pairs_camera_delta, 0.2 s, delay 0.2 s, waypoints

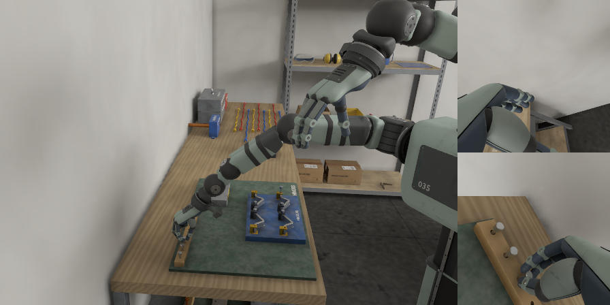R -141 274 1187, -2 93 37, -98 5 -18, 4, tips 12 32 104, 20 47 105, 5 50 105, -8 34 49. L 153 -29 604, -1 93 37, 90 -15 40, 81, tips 13 10 103, 18 -89 104, 3 -89 105, -11 -90 102. Base. Camera 1613, 2 -93 -38

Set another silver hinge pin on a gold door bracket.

R: position x=+12 y=-24 z=-8 rotation rx=-0.4 ry=+0.0 rz=-0.1 grip=-4 thumb thumb_x=+1 thumb_y=+10 thumb_z=-3 index index_x=-1 index_y=-5 index_z=-2 middle middle_x=+0 middle_y=-4 middle_z=-1 ring ring_x=+0 ring_y=+1 ring_z=-1 | L: position x=+0 y=+0 z=+0 rotation rx=+0.0 ry=+0.0 rz=+0.1 | base forward=+0 left=+0 turn_left=+0.0
